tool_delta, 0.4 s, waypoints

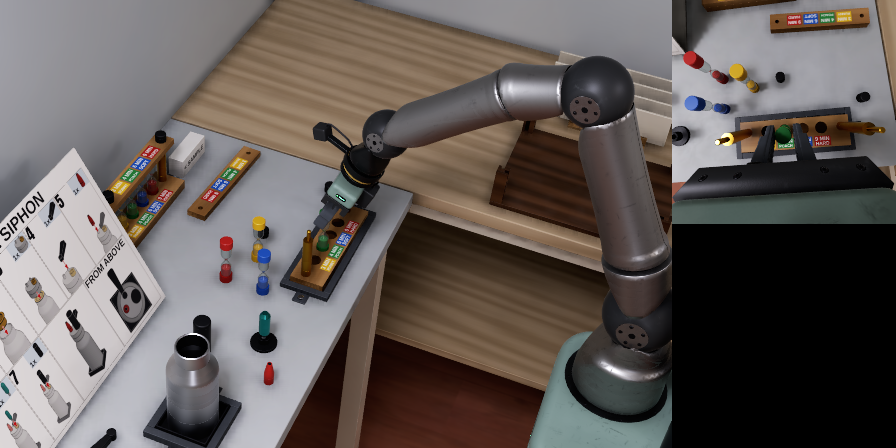R 78 1262 1432, -37 92 15, 38 0 93, 25. Camera 1354, 5 67 74, 100 -8 0

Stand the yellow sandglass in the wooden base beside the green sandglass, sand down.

R511498480
